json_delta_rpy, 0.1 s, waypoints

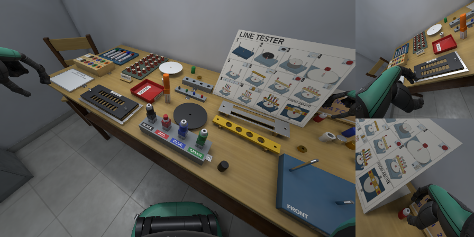R 485 -655 68, 21 -3 -98, 98 -5 21, 38, tips 15 20 125, 24 73 125, 6 74 125, -10 40 66, -22 39 60. L 485 425 205, 0 0 -100, -98 19 0, 47, tips 15 -16 124, 24 -77 125, 7 -78 126, -10 -40 66, -21 -39 60. Base. Camera 167 -3 428, 63 -2 -78, -3 -100 1

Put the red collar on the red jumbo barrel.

{"right": {"position": {"x": 0.0, "y": 0.4, "z": -2.8}, "rotation": {"roll": -0.1, "pitch": 0.4, "yaw": -0.3}, "thumb": {"thumb_x": 0.1, "thumb_y": 0.1, "thumb_z": 0.0}, "index": {"index_x": 1.0, "index_y": 0.9, "index_z": 0.0}, "ring": {"ring_x": -0.1, "ring_y": 0.1, "ring_z": 0.0}, "little": {"little_x": 0.7, "little_y": -0.3, "little_z": -0.6}}, "left": {"position": {"x": -0.7, "y": 0.8, "z": 0.8}, "thumb": {"thumb_x": 0.2, "thumb_y": -0.6, "thumb_z": -0.5}, "index": {"index_x": 0.1, "index_y": -0.2, "index_z": 0.0}, "middle": {"middle_x": 0.0, "middle_y": -0.2, "middle_z": 0.0}, "ring": {"ring_x": -0.1, "ring_y": -1.0, "ring_z": -0.8}, "little": {"little_x": 0.2, "little_y": 0.1, "little_z": 0.0}}, "base": {"forward": 0.1, "left": -0.2, "turn_left": 0.1}}
